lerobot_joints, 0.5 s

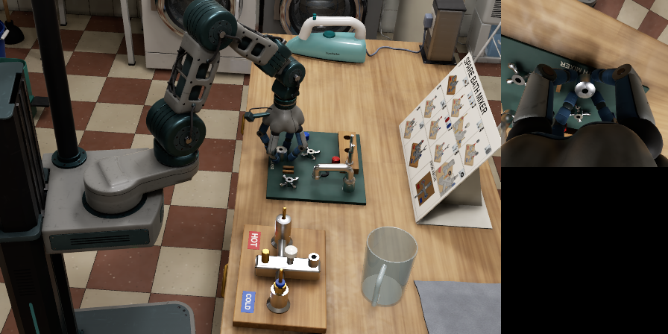R joints -18 -6 13 124 0 43 -30, 505 182 31, 0 0 -100, 58 81 0, 42, tips 0 -30 157, 30 0 158, 0 31 158, -31 0 157. Torso joints 578. Base. Camera 187 -1316 1221, 12 77 -63, 99 -13 3
{"j1.pos": -18.5, "j2.pos": -5.8, "j3.pos": 13.1, "j4.pos": 123.8, "j5.pos": 0.1, "j6.pos": 43.3, "j7.pos": -30.0, "grip.pos": 26, "thumb_x.pos": 0.0, "thumb_y.pos": -30.0, "thumb_z.pos": 157.5, "index_x.pos": 30.2, "index_y.pos": 0.0, "index_z.pos": 157.6, "middle_x.pos": 0.0, "middle_y.pos": 30.5, "middle_z.pos": 157.6, "ring_x.pos": -31.0, "ring_y.pos": 0.0, "ring_z.pos": 157.1, "t1.pos": 578.4, "forward.pos": 0.0, "left.pos": 0.0, "turn_left.pos": 0.0}

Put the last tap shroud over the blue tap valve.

{"j1.pos": -18.5, "j2.pos": -5.8, "j3.pos": 13.1, "j4.pos": 123.7, "j5.pos": 0.0, "j6.pos": 43.3, "j7.pos": -30.0, "grip.pos": 12, "thumb_x.pos": 0.0, "thumb_y.pos": -25.0, "thumb_z.pos": 157.6, "index_x.pos": 24.3, "index_y.pos": 0.0, "index_z.pos": 156.6, "middle_x.pos": 0.0, "middle_y.pos": 25.2, "middle_z.pos": 157.2, "ring_x.pos": -24.4, "ring_y.pos": 0.0, "ring_z.pos": 157.6, "t1.pos": 578.4, "forward.pos": 0.0, "left.pos": 0.0, "turn_left.pos": 0.0}
